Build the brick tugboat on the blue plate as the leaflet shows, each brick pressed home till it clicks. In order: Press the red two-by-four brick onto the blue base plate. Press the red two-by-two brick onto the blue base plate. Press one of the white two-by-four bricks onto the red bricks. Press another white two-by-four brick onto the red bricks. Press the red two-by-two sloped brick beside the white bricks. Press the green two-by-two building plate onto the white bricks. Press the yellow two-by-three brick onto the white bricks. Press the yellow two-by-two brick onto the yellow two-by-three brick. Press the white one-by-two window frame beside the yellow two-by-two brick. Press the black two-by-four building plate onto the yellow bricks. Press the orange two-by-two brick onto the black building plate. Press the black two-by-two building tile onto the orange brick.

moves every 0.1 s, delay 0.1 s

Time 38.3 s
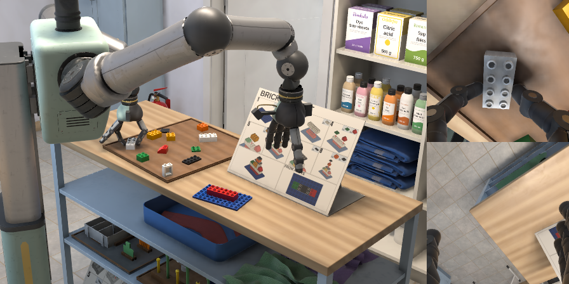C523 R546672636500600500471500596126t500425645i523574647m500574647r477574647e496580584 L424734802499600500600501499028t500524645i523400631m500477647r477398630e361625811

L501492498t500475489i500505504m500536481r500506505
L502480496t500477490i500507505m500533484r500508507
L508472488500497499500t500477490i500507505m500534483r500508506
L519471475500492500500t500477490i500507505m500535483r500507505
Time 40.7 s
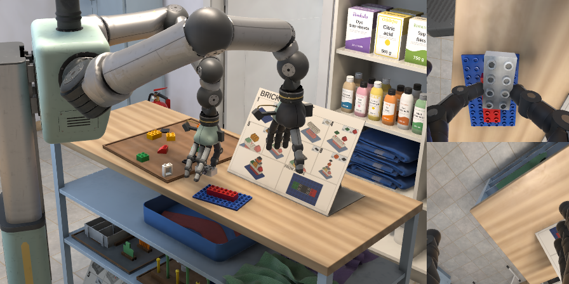C523 R547672636500600500471500596126t500425645i523574647m500574647r477574647e495580584 L499721716499600500556500583025t500522644i523422645m500479646r477411640e468620773

L505513493500496499500
L501506499
hold
hold
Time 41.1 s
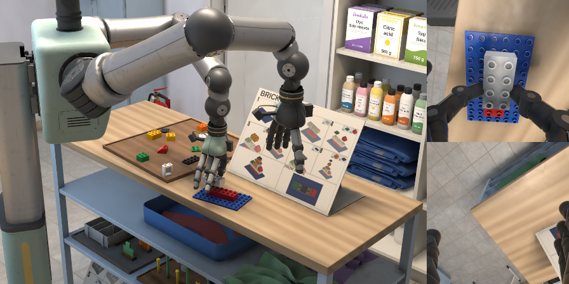C523 R547672636500600500471500596126t500425645i523574647m500574647r477574647e495580584 L502725713499600501552500586025t500522644i523422645m500479646r477411640e470623770

hold
hold
hold
L498499502
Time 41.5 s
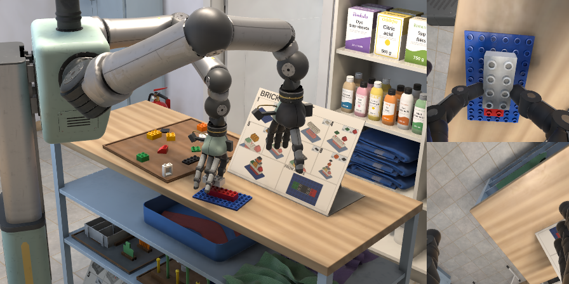C523 R547672636500600500471500596126t500425645i523574647m500574647r477574647e495580584 L502725713499600501552500585025t500522644i523422645m500479646r477411640e470623771

hold
hold
hold
L499504499
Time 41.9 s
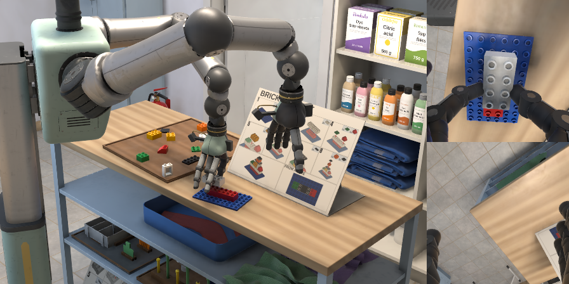C523 R547672636500600500471500596126t500425645i523574647m500574647r477574647e495580584 L501725714499600501552500585025t500522644i523422645m500479646r477411640e470623771

L499508498499499501500
L499507499
L499504500500500500500
L498504500
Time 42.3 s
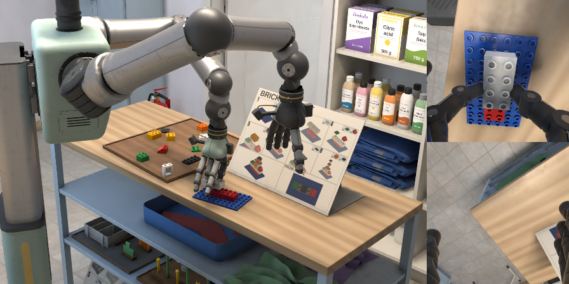C523 R547672636500600500471500596126t500425645i523574647m500574647r477574647e495580584 L502728713498600500551501586025t500522644i523422645m500479646r477411640e470625770

L498503500
L499502501
L499501501
Lt500476490m500536482
